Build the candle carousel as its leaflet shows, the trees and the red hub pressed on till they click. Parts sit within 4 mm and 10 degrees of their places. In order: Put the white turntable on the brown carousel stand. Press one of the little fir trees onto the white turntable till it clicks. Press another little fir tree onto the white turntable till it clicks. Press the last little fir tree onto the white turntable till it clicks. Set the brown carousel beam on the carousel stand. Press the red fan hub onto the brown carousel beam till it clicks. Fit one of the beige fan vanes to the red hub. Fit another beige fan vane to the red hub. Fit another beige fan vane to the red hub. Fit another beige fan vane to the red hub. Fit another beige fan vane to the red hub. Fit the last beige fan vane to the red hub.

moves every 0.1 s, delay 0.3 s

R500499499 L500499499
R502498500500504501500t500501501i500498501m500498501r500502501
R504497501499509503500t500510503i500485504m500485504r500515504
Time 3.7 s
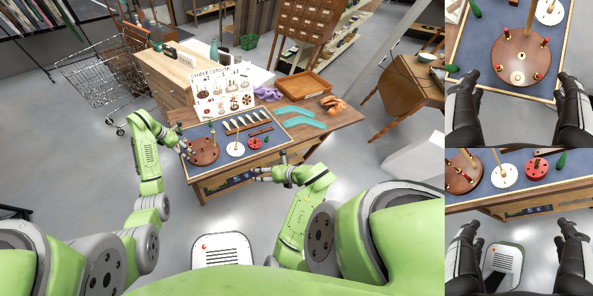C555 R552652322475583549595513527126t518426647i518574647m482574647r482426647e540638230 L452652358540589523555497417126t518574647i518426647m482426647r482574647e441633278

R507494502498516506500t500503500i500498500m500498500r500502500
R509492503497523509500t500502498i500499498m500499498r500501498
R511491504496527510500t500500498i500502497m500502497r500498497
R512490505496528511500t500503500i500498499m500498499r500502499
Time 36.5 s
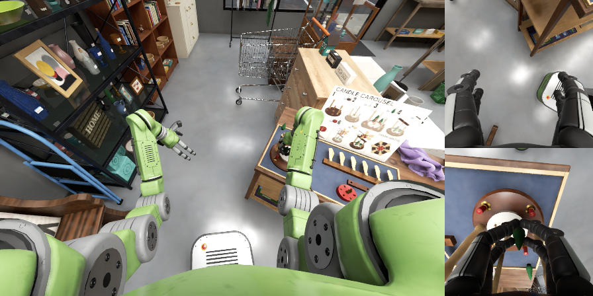C555 R583660354505599510409500542000t518495646i518508646m482514646r482485646e557620277 L452652358540589523555497417126t518574647i518426647m482426647r482574647e441635278

hold
hold
hold
hold
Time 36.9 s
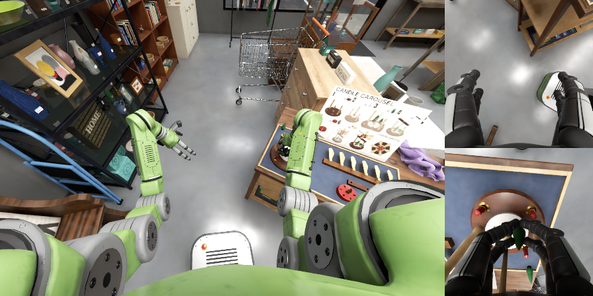C555 R583662354505599510409500542000t518495646i518508646m482514646r482485646e558620277 L452652358540589523555497417126t518574647i518426647m482426647r482574647e441635278

hold
R500501499
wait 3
R500493499
R500488499
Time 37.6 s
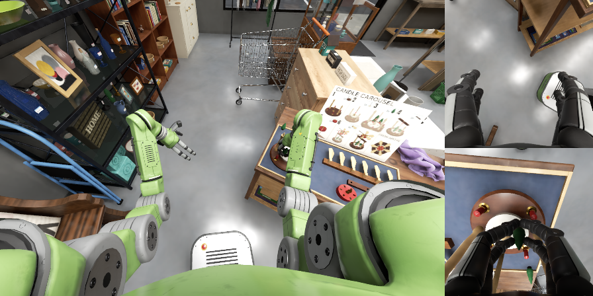C555 R583662354505599510409500542000t518495646i518508646m482514646r482485646e557620277 L452652358540589523555497417126t518574647i518426647m482426647r482574647e441635278

R500486499
R499486499
R500485499
R500486499
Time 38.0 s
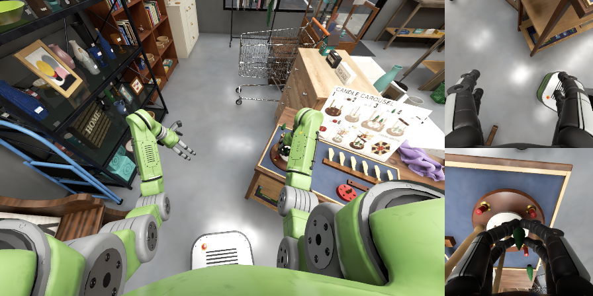C555 R583659354505599510409500542000t518495646i518508646m482514646r482485646e558619278 L452652358540589523555497417126t518574647i518426647m482426647r482574647e441635278

R500486499
R500486499
R499486499
R500488499
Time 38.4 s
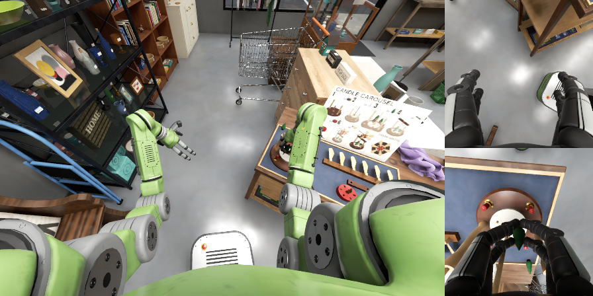C555 R583653354505599510409500542000t518495646i518508646m482514646r482485646e558616278 L452652358540589523555497417126t518574647i518426647m482426647r482574647e441635278

R500493499
R500497499
hold
hold
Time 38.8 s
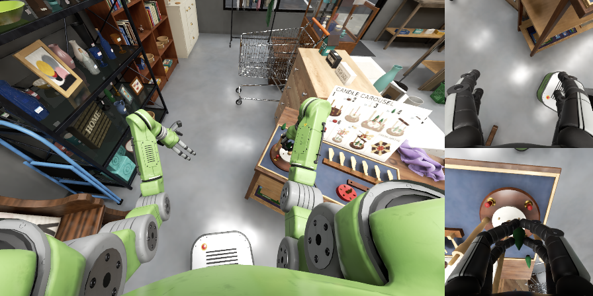C555 R583649354505599510409500542000t518495646i518508646m482514646r482485646e558614279 L452652358540589523555497417126t518574647i518426647m482426647r482574647e441635278

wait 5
R499508498
R499517497
R499522497
R499522498
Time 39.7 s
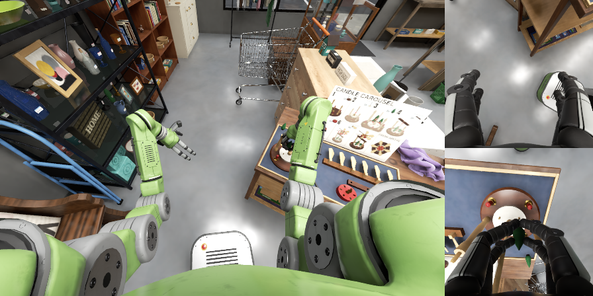C555 R583648354505599510409500542000t518495646i518508646m482514646r482485646e558613279 L452652358540589523555497417126t518574647i518426647m482426647r482574647e441635278

R499518498
R500513499
R500508499
R500506499
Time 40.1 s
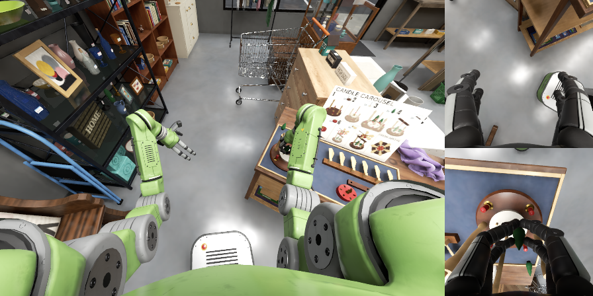C555 R583658354505599509409500542000t518495646i518508646m482514646r482485646e557619277 L452652358540589523555497417126t518574647i518426647m482426647r482574647e441635278

hold
hold
hold
hold
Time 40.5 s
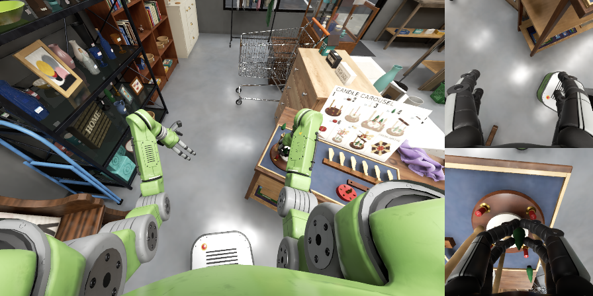C555 R583662354505599510409500542000t518495646i518508646m482514646r482485646e557621277 L452652358540589523555497417126t518574647i518426647m482426647r482574647e441635278

hold
R500502499
R500504499
R499504499
R498503499
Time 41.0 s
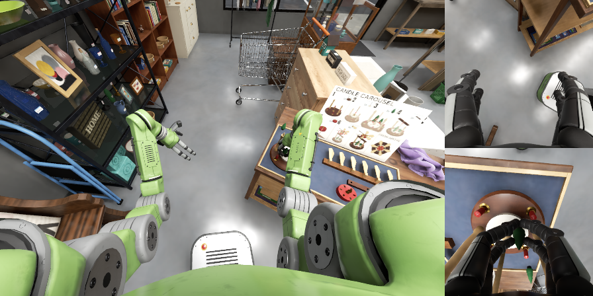C555 R583662354505599510409500542000t518495646i518508646m482514646r482485646e557621277 L452652358540589523555497417126t518574647i518426647m482426647r482574647e441635278

R498503498
R498503498
hold
hold
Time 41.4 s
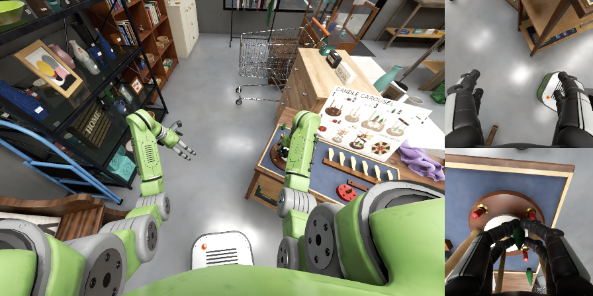C555 R582664354505599510409500542000t518495646i518508646m482514646r482485646e557622276 L452652358540589523555497417126t518574647i518426647m482426647r482574647e441635278

R501498499
R503496499
R502495499
R501496499
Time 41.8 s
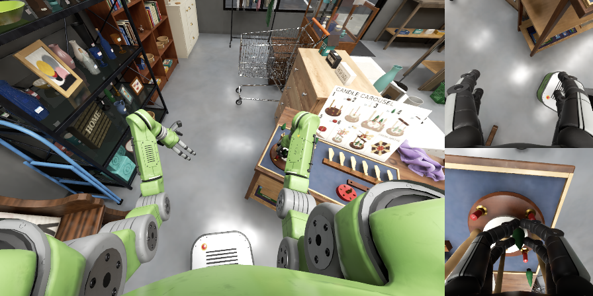C555 R582664354505599510409500542000t518495646i518508646m482515646r482486646e557622276 L452652358540589523555497417126t518574647i518426647m482426647r482574647e441635278

R500497499
hold
hold
hold
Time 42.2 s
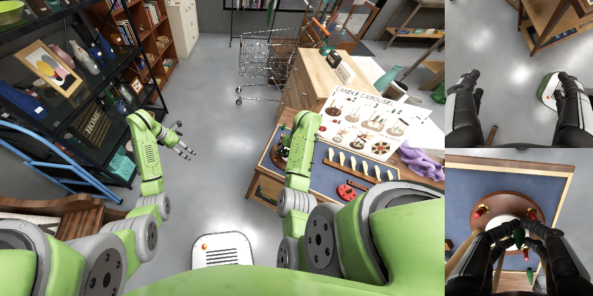C555 R583663354505599510409500542000t518495646i518508646m482515646r482485646e557621277 L452652358540589523555497417126t518574647i518426647m482426647r482574647e440635278

hold
hold
R499498499
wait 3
Rt500501499i500498499m500497499r500503499
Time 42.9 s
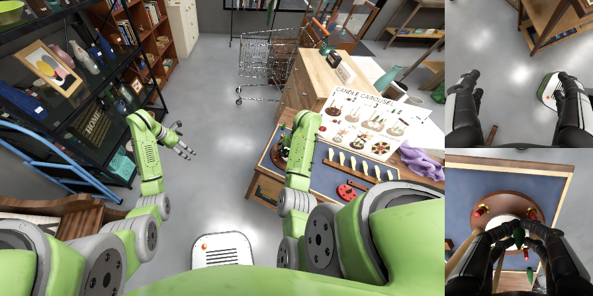C555 R583662354505599510409500542000t518495646i518508646m482515646r482485646e557621277 L452652358540589523555497417126t518574647i518426647m482426647r482574647e441635278

Rt500494500i500504500m500501500r500499500
Rt500486500i500511500m500504500r500496500
Rt500485501i500512501m500505501r500495501
hold
Rt500496500
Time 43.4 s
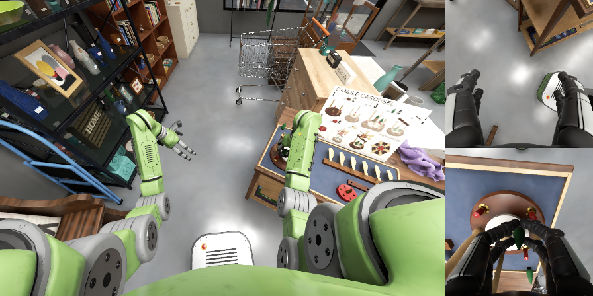C555 R583662354505599510409500542002t518492646i518510646m482515646r482484646e557621277 L452652358540589523555497417126t518574647i518426647m482426647r482574647e441635278

hold
Rt500501500i500500499
hold
hold
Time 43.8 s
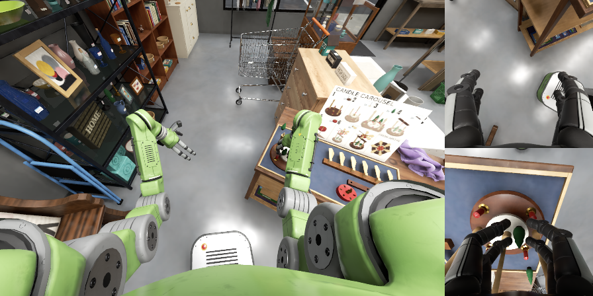C555 R583662354505599510409500542024t518480647i518520646m482519647r482480647e557621277 L452652358540589523555497417126t518574647i518426647m482426647r482574647e441635278

R498490498t500497500i500503501m500504500r500497500
R495480498501500500500i500503501
R487471499504501498500m500503500
R480465501507502497500i500501500
R479462505508503496500
R483462511508503496500
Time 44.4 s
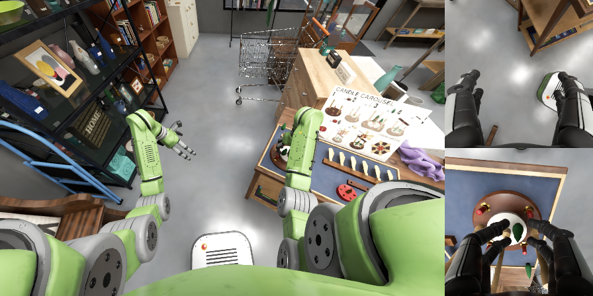C555 R580655354506599512409500543029t518477647i518522647m482523647r482477647e556619276 L452652358540589523555497417126t518574647i518426647m482426647r482574647e440635278

R493465522505504498500e499482521
R505469533502504499500e505474534 Le500498500
R514479540501504500500
R520491543502505499500
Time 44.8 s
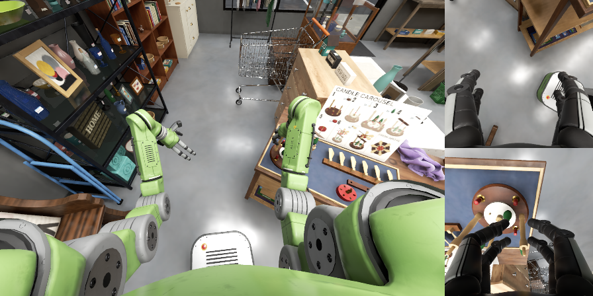C555 R574640360512597522412500547030t518477647i518523647m482523647r482477647e554615279 L452652358540589523555497417126t518574647i518426647m482426647r482574647e441635279

R523503544504504498500
R523513541507503496500
R522521538509503495500
R521526536509503495500
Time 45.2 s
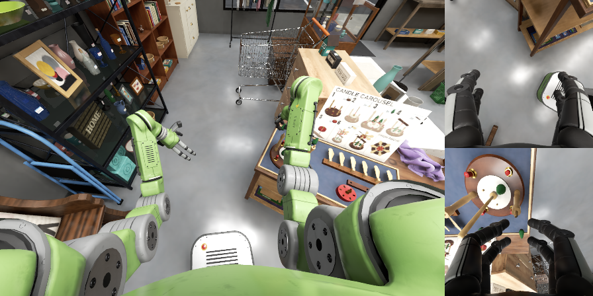C555 R581636378515596523415501552030t518477647i518523647m482523647r482477647e558608294 L452653358540589523555497417126t518574647i518426647m482426647r482574647e441635278

R519531534508503496500
R516535532506502497500
R512535527504501498500
R509532520503501499500
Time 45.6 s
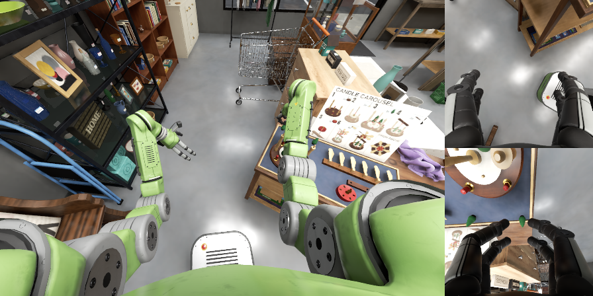C555 R591646394522592531417501556030t518477647i518523647m482523647r482477647e560611303 L452653358540589523555497417126t518574647i518426647m482426647r482574647e441635278

R506526512
R503520506
R501513501
R500509499
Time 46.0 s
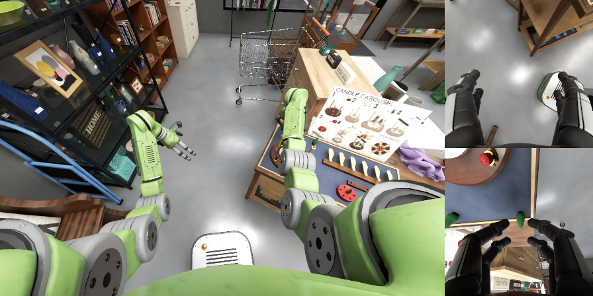C555 R595660404524591533418500558030t518477647i518523647m482523647r482477647e562611307 L452653358540589523555497417126t518574647i518426647m482426647r482574647e441635277

R500505499
hold
R500500499
hold
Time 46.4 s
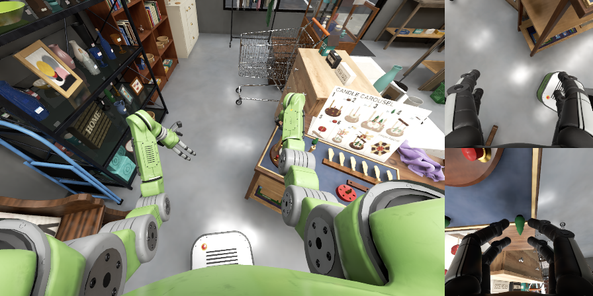C555 R595664405524591534418500558030t518477647i518523647m482523647r482477647e562611308 L452653358540589523555497417126t518574647i518426647m482426647r482574647e441635278

hold
hold
hold
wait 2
R501502502
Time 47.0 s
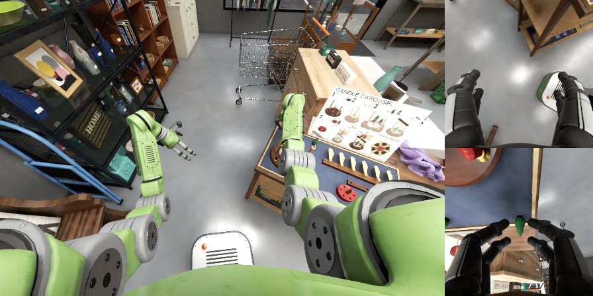C555 R595664405524591534418500558030t518477647i518523647m482523647r482477647e562612308 L452653358540589523555497417126t518574647i518426647m482426647r482574647e441635278

R502506505
R502510505
R501513503501501500500
R501514501
R500513500
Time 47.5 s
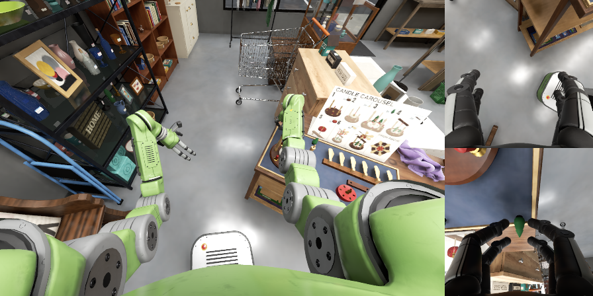C555 R596667407524591534418500558030t518477647i518523647m482523647r482477647e563610310 L452653358540589523555497417126t518574647i518426647m482426647r482574647e441635278

R500509500
R500506499
hold
hold
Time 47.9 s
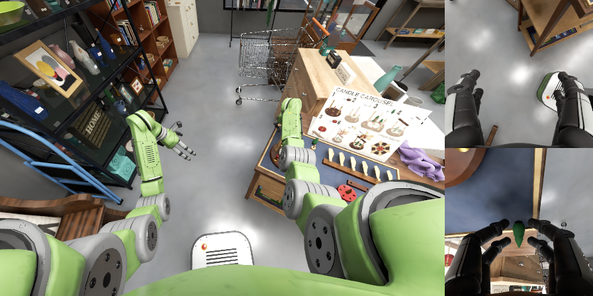C555 R597673408525591535419500558030t518477647i518523647m482523647r482477647e563610311 L452653358540589523555497417126t518574647i518426647m482426647r482574647e441635278

Rt500503500i500497500m500497500r500504500
Rt500505500i500495500m500494500r500506500
Rt500505500i500495500r500506500
Rt500505500i500495500m500494500r500506500
Rt500505500i500495500m500494500r500506500
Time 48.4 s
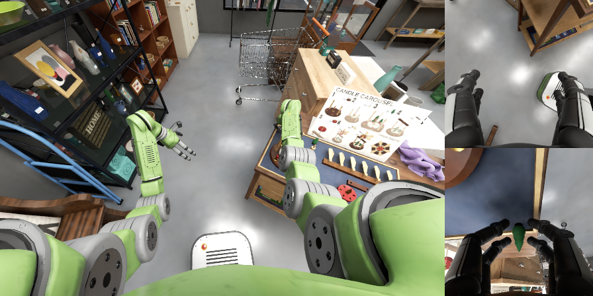C555 R597674408525591535419500558025t518480647i518521647m482521647r482480647e563610311 L452653358540589523555497417126t518574647i518426647m482426647r482574647e441635278

Rt500505500i500495500m500494500r500506500
Rt500505500i500494500m500499500r500501500
Rt500505500i500494500r500501499
Rt500505500i500494500
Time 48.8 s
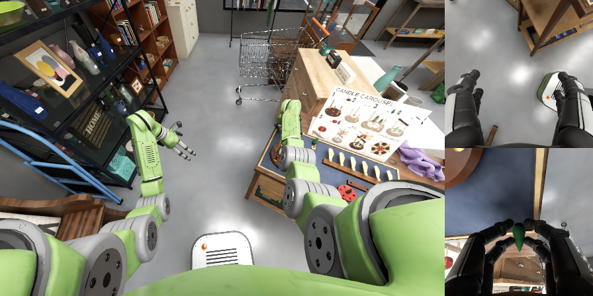C555 R597674408525590535419500558012t518486647i518515647m482515647r482485648e563611311 L452653358540589523555497417126t518574647i518426647m482426647r482574647e441635278

Rt500505500i500494500m500499499
Rt500505500i500495499
Rt500505497i500491495m500488495r500512495
Rt500514492i500478487m500474488r500525488
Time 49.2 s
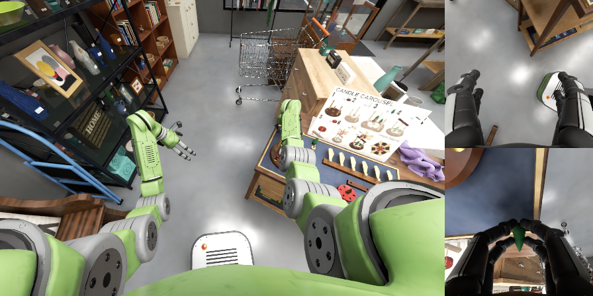C555 R597674408525590535419500558000t518492647i518508647m482516647r482485647e563611311 L452653358540589523555497417126t518574647i518426647m482426647r482574647e441635278

R500498498t500508495i500486492m500482493r500517493
R500496498t500501499i500497499m500494498r500506498
R500493499t500500499i500499499r500505498
R499492499t500500499r500506498
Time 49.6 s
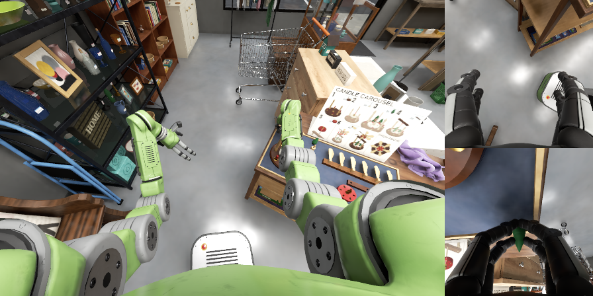C555 R597674408525591535419500558000t518494646i518505645m482513646r482487646e563611311 L452653358540589523555497417126t518574647i518426647m482426647r482574647e441635278

R499494498m500494498
hold
hold
R500498499t500502500i500498499
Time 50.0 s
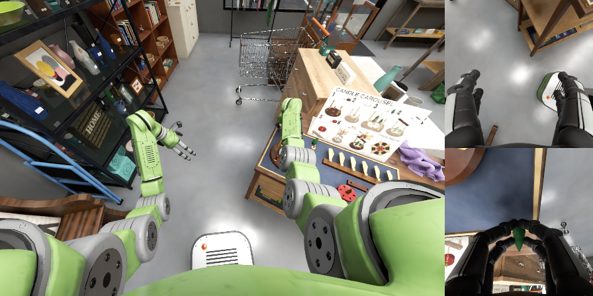C555 R597671408525590535419500558000t518492645i518506645m482514647r482486647e563610311 L452653358540589523555497417126t518574647i518426647m482426647r482574647e441635278

hold
Ri500497499
hold
R498493496t500502499
R497483493500499500500
R494470488499499500500
R491459481499499500500
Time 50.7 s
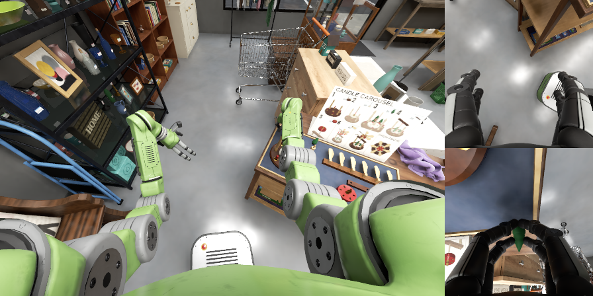C555 R597671408525591535419500558000t518493646i518506645m482514647r482486647e563611310 L452653358540589523555497417126t518574647i518426647m482426647r482574647e441635278

R488454475499498500500
R486453470499498501500
R484455467499497500500
R482458464499497500500
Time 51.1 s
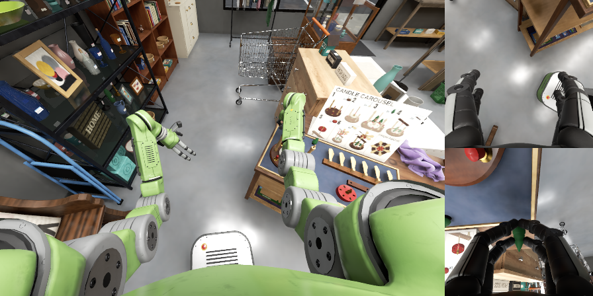C555 R594657402524591535418500557000t518493646i518506645m482514647r482486647e561613304 L452653358540589523555497417126t518574647i518426647m482426647r482574647e441635277

R481463461499497500500e491497477 Le500500501
R483468456499497500500
R485475451499496500500
R488481447499496500500
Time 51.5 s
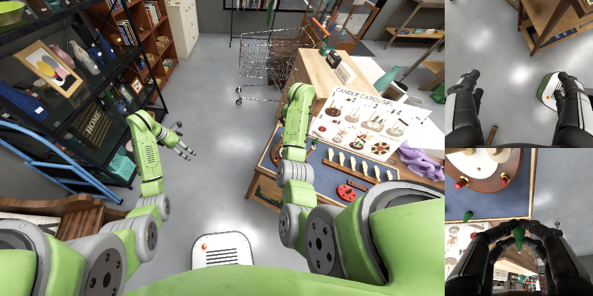C555 R587639388522590536415500553000t518493646i518506645m482514647r482486647e558614294 L452653358540589523555497417126t518574647i518426647m482426647r482574647e441635278

R492489446498496500500
R497496446498496501500
R506505453498495501500
R515515463499495500500
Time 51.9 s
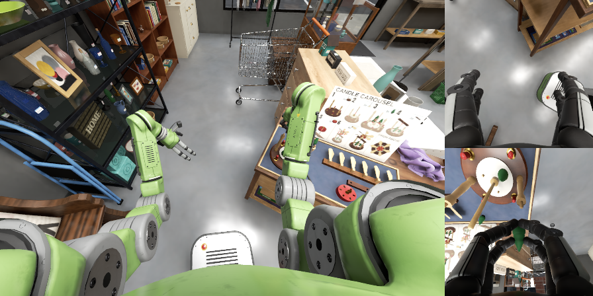C555 R581629367521590538412500548000t518493646i518506645m482514647r482486647e555617278 L452653358540589523555497417126t518574647i518426647m482426647r482574647e441635278

R524525476499495500500
R530533487499494500500
R530533494499495500500
R524529497500496500500
